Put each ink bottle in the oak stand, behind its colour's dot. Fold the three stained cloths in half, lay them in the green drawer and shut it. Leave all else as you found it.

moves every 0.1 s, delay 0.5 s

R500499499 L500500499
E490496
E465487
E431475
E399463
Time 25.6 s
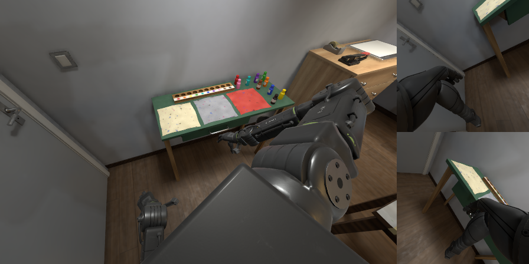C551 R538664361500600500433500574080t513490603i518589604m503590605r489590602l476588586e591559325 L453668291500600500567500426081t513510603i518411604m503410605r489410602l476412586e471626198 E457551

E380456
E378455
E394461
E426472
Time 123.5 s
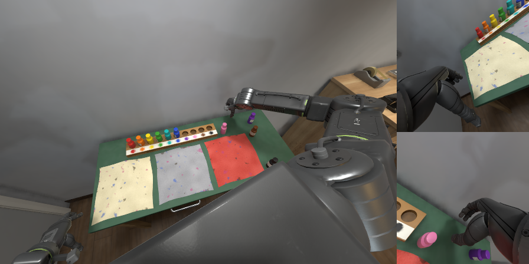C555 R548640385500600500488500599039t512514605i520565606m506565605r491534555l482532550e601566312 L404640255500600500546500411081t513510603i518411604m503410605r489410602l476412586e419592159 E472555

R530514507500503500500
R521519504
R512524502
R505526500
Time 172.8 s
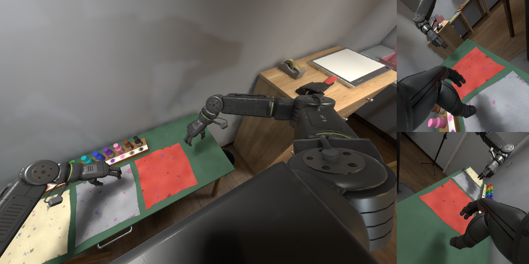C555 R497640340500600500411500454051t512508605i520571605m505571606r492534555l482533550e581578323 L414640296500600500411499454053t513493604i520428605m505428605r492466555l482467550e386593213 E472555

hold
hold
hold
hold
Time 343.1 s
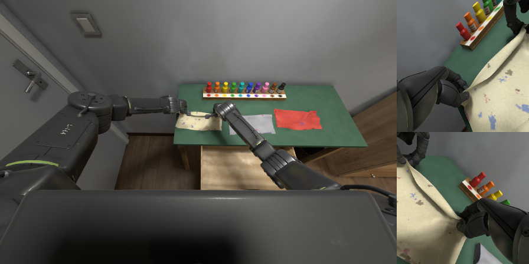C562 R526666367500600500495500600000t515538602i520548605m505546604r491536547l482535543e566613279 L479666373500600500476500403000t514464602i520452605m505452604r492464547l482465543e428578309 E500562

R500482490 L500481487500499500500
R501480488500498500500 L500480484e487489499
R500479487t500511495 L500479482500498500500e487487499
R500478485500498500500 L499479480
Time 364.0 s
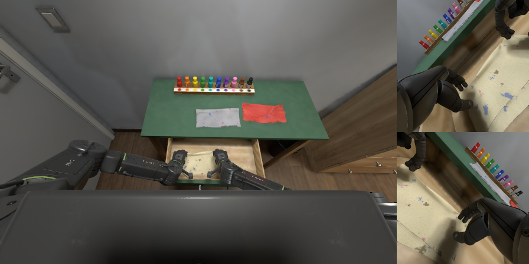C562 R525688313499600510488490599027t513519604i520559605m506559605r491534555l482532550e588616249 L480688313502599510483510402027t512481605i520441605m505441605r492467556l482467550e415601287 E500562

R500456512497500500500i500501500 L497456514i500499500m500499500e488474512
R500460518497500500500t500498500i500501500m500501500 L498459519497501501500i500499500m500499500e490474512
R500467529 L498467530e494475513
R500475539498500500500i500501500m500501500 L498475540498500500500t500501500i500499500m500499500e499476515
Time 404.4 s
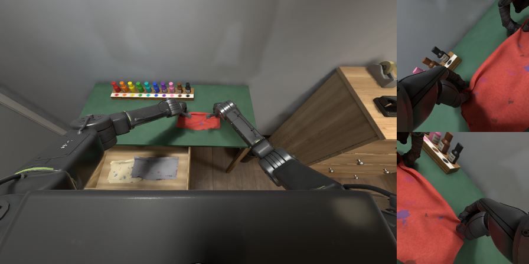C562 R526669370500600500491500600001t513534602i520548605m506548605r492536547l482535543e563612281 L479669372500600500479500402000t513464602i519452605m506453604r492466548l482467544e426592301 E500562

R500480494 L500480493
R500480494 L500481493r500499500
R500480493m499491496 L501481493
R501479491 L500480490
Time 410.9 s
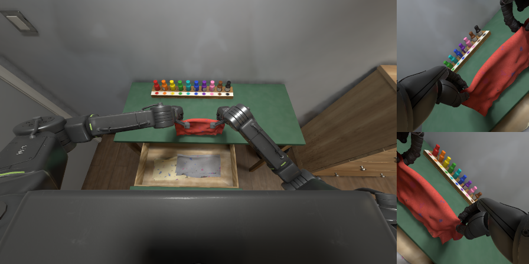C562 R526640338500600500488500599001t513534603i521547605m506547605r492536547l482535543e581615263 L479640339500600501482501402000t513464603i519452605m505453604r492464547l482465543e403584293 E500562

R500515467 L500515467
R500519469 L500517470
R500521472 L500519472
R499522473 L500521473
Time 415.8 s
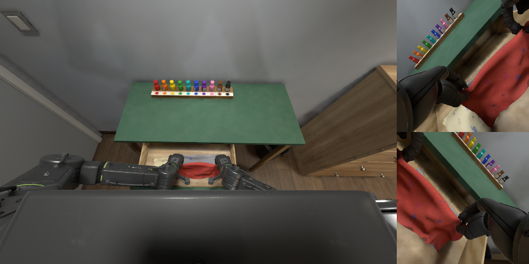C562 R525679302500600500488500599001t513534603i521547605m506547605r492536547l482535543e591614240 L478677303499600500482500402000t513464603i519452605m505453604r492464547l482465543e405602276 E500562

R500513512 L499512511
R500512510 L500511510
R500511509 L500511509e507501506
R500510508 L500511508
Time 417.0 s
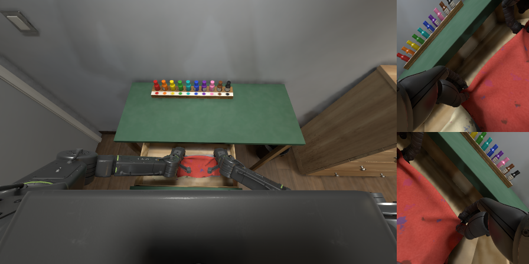C562 R526693315500600500488500599001t513534603i521547605m506547605r492536547l482535543e583618249 L478691315500600500482500402000t513464603i519452605m505453604r492464547l482465543e412605280 E500562

hold
Rm498491496 Li499507498
Rt501510497i498493498m498493497r500499501l500500501 Lt501491496i499506498m500506497
Rt500501500i499499499m499499499r500498505l501499505 Lt501492497m500506498
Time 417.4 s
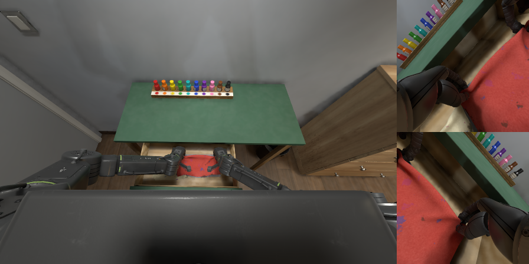C562 R526695316500600500488500599001t513534603i521547605m506548605r492536547l482535543e582618250 L478694317500600500482500402000t513464603i519452605m505453604r492464547l482465543e414606280 E500562

Rt499495501i499504500m500503500l500499504 Lt501495498i499504498m500503498r500500501l500500501
Rt499494501m500504500l500498505 Lt500502501i500500499m500499500r500500503l500501502
Rt499494501i500504500r500500502l500499503 Lt499507502i501497501m500496501r500502506l501502506
Rm500502500 Lt499509502i501496501m500495501r500501504l500502504
Rt500497500i500503500m500503500r500500502l501500501 Lt499509501i500495501m500494500
Lt500505500r500500502l500500501
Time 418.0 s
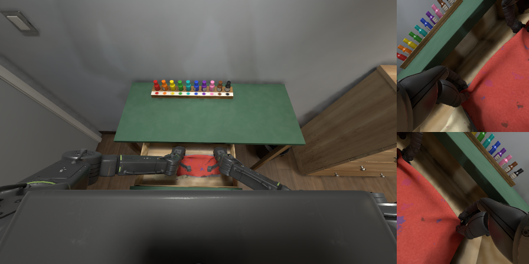C562 R526695317500600500488500599001t513533604i520547605m505547605r492534550l482534546e582618250 L478694317500600500482500402000t513465603i519452605m506453605r492464547l482465543e414606280 E500562

Rr500500502l500500501 Li500498500m500498500l501500501
Rt501498500i500502500m500502500 Lt500502500i500498500m500498500l501500501
Rt501497500i500503500m500503500 Lt500503500i500497500m500498500r500500501l500500501
Ri500502500 Lt500502500l500500501
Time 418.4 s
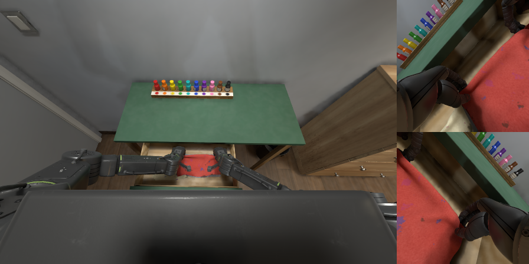C562 R526695317500600500488500599012t512527605i520552605m505551605r492534553l482533549e582618250 L478694317500600500482500402010t512472604i520449605m506449605r492465552l482467548e414606280 E500562

Lr500501501
Rt500498500i500502500m500502500 Lt500502500i500497500m500497500
Rt500497500i500503500m500503500 Lt500503500
Rm500502500
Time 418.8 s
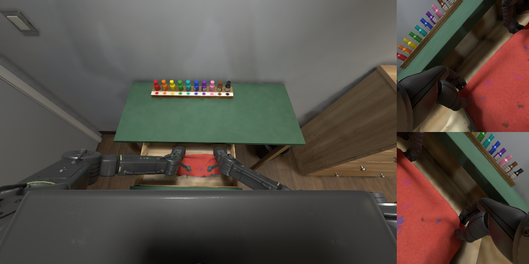C562 R526695317500600500488500599018t513524605i520555605m505555605r492534555l482533550e582618250 L478694317500600500482500402019t512476604i520445605m506445605r492465554l482467549e414606280 E500562

hold
R500499499 L500499499
R500494498 L500494498
R500489497 L500489497
R500484494501500500500 L499485493
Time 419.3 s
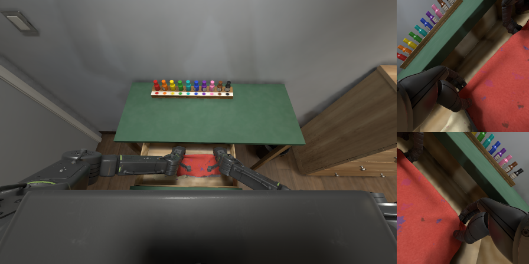C562 R526695317500600500488500599024t513521604i520558605m505558605r492534555l482533550e582618250 L478694317500600500482500402025t512479604i520442605m506442605r492466555l482467550e414606280 E500562

R500482491m500501500 L498483489501500500500i500499500m500499500
R501477487502500500500 L497480484502500499500
R502473484503500501500t500498500i500502500m500502500 L495478479503500499500t501502500i500498500m500498500e483493493
R503469485504500501500m500502500 L493476474503499499500i500499500
R504467487504500501500t500498500i500502500 L490474470503498499500t500503500i500498500m500498500
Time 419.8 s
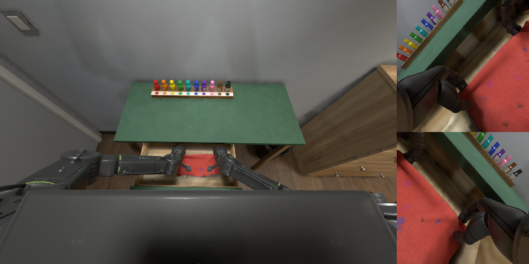C562 R526693316500600500488500599026t513520604i520559606m505559605r492534555l482533550e583618249 L478692317500600500482500402026t512480604i520441605m506442605r492466555l482467550e412605280 E500562

R505464490504500500500t500496500i500503500m500503500e518490493 L487473467503497500500
R506462492505500500500t500498500i500502500m500502500e519489495 L485472465503497500500t500503500i500498500m500498500
R507461493505500500500t500495500i500504500m500504500 L484472464503497500500t500502500i500498500
R509462493505500501500t500498500i500502500m500502500 L484473462503497499500t500502500i500498500m500497500
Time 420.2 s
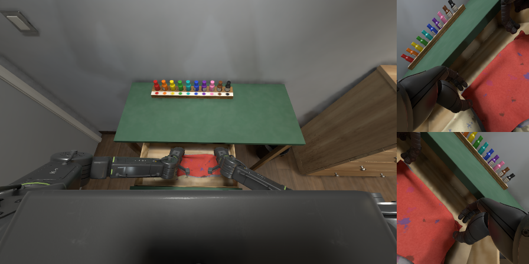C562 R526685312499600503488497599028t513519604i520560606m505560605r492534555l482533550e588616245 L476684311500600503482503402028t513481604i520440605m506440605r492466555l482467550e406602277 E500562

R513464492505500501500t500494500i500505500m500505500 L484476460503497500500t500502500i500498500e479495465
R518468491505500501500t500498500i500502500m500502500 L483480457503497500500t500502500i500498500m500498500e481497457
R523472490505500500500t500493500i500506500m500506500 L483487454503496500500t500504500i500496500m500497500e483498451
R528477489505500500500t500498500i500502500m500502500 L483493452502496500500t500502500i500498500e486497451
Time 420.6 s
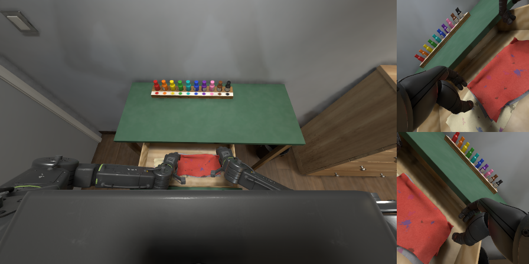C562 R528672309499600508488492599034t513516604i520563606m505563606r492534555l482533550e595612242 L472675300501600507486507401033t512484604i520438605m506438605r492466555l482467550e398600271 E500562

R532481489504500500500t500494500i500506500m500506500 L484499450502496500500t500504500i500496500m499496500e489497451
R534484488504500501500t500498500i500502500m500502500 L484502450502497500500t500502500i500498500m499498500e492495452
R535485488504500500500t500493500i500507500m500507500 L485504451502497500500t500505500i500495500m500495500e494494454
R534486488504500500500t500497500i500502500m500502500 L486506452502497500500t500502500i500498500m500498500e497493457
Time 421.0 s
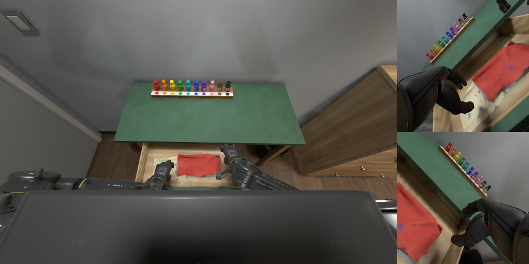C562 R533659306498599514488486598043t512512605i520567606m505567606r492534555l482533550e603606239 L466667287501599510489510401038t512486604i520435605m506435605r492466555l482467550e391598258 E500562

R530489489504500500500t500493500i500507500m500507500 L488510456501497500500t500506500i500494500m500494500e500494460
R526491491t500497500i500503500m500503500 L490513460t500502500i500498500m500498500e503495464
R522493493503500500500t500492500i500508500m500508500 L492516465500499500500t500506500i500494500m500494500e505497468
R520494494t500496500i500503500m500504500 L494516470500499500500t501503500i500498500m500498500e506498473
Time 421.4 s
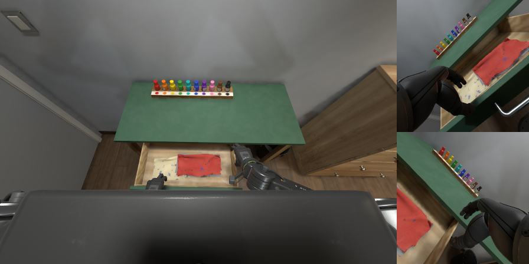C562 R544653303497598519488481597053t512507605i520572606m505572606r492534555l482533550e614594235 L460666270501599513494513401046t512490604i520432605m505431605r492466555l482467550e388596241 E500562

R516496496502500500500t500495500i500505500m500506500 L495514476500499500500t501505500i500495500m500496500e506499479
R511497497 L496510482i500497500m500497500e505499484
R506499498 L498506490
Lt500501500
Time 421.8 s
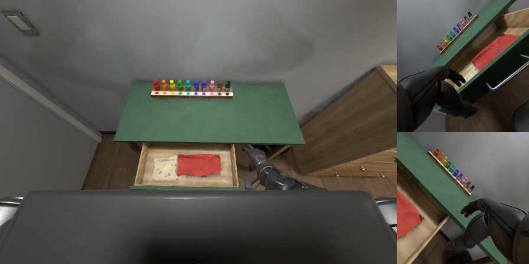C562 R554649299497597523488476596066t512500605i520579606m505578606r492534555l482533550e621581234 L456669255501599514497514401055t512494604i520427606m505426605r492466555l482467550e388594228 E500562

hold
hold
hold
hold
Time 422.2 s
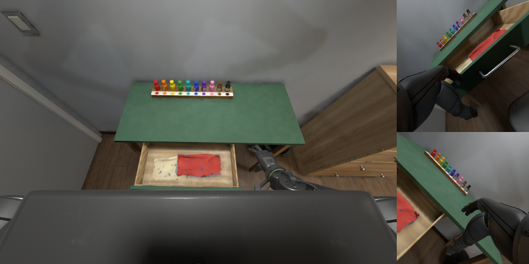C562 R560647298497597526488474596078t512494605i520585606m505585606r492534555l482533550e624575235 L454674247500599514498514401065t513499604i520422606m505422605r492466555l482467550e389594222 E500562

R500500501
L499500500
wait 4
Lt514492501i500493498m500497500r500500501
Lt536473496i501482494m500488500r500500514l500501505
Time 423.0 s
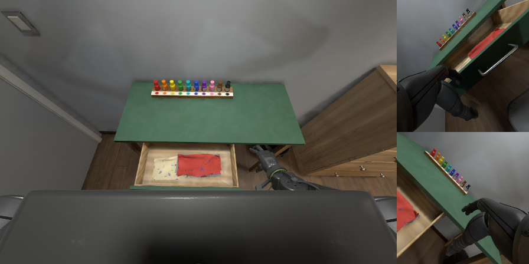C562 R560647298497597526488474596079t512494605i520585606m505585606r492534555l482533550e624575235 L454675246500599514498514401066t513500604i520421606m505421605r492466555l482467550e389594222 E500562

Lt546451482i502467484m499470495r497478541l497494525
Lt531437467i502469481m499457483r494434539l489464537
Lt497436461i501481486m499466482r494418512l482440521
Lt487460474i500492493r497436486l486442499
Li500495494m499494494
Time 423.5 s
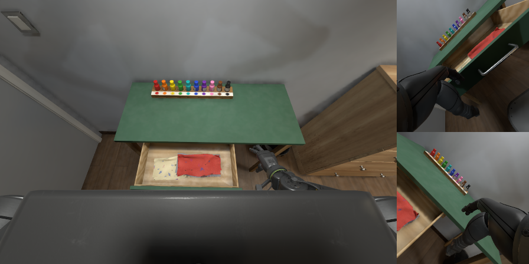C562 R560647298497597526488474596079t512494605i520585606m505585606r492534555l482533550e624575235 L454675246500599514498514401063t529491605i520413603m505417606r492467559l482467551e389594222 E500562

Lt492495499r500491491l500485489
L500501500l502493494
L499506501l501496496
L499512501r500499499e505504495
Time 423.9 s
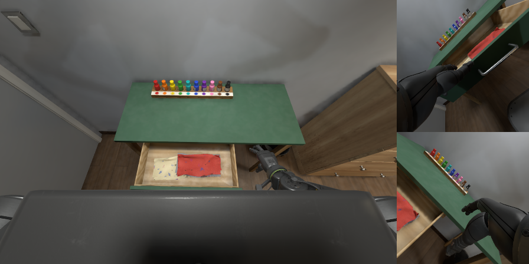C562 R560647298497597526488474596079t512494605i520585606m505585606r492534555l482533550e624575235 L454675246500599514498514401027t555418564i522383585m504374588r485388591l466413584e389594222 E500562

L498519501e508505492
L497524500e510508492
L497528500
L496530501
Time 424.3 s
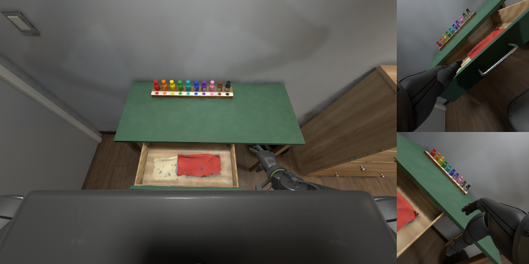C562 R560647298497597526488474596079t512494605i520585606m505585606r492534555l482533550e624575235 L454675246500599514498514401024t547413563i522382584m504372586r485379582l466397573e390594222 E500562

L497528502
L497525502
L498520502
L498515503
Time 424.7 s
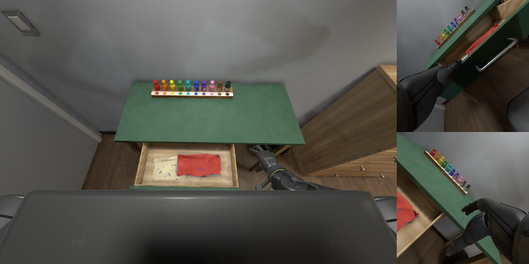C562 R560647298497597526488474596079t512494605i520585606m505585606r492534555l482533550e624575235 L453683247500599514498514401024t547413563i522382584m504372586r485378582l466397572e393597220 E500562

L498512504
L498510505
L499509506
L499509507
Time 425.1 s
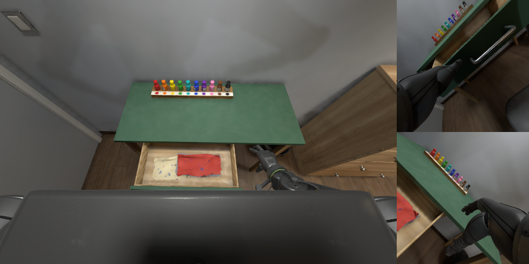C562 R560647298497597526488474596079t512494605i520585606m505585606r492534555l482533550e624575235 L452692247500599514498514401024t547413563i522382584m503372586r485378582l466397572e396601220 E500562

L499508508
L499507509
L499505513m500498498
L500504518
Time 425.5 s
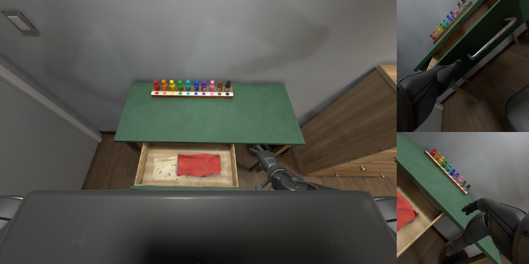C562 R560647298497597526488474596079t512494605i520585606m505585606r492534555l482533550e624575235 L452696249500599514498514401024t547413563i522382584m503372586r485378582l466397572e398603221 E500562

L500503523m500497497
R500500502 L500502528
L500501534m500497497
L500501537m500497496e498504518
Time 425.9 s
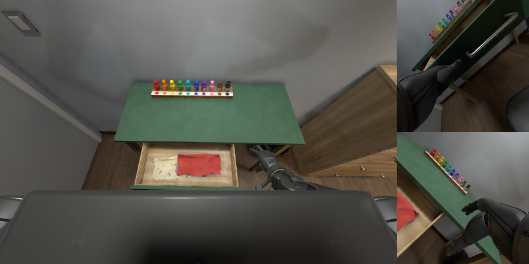C562 R560647298497597526488474596079t512494605i520585606m505585606r492534555l482533550e624575235 L452699252500599515498515401023t547413563i522382584m504374589r485378582l466397572e399604222 E500562

L500500540m500497495
L500500540
L499500540m500495494
L499500540m499495493
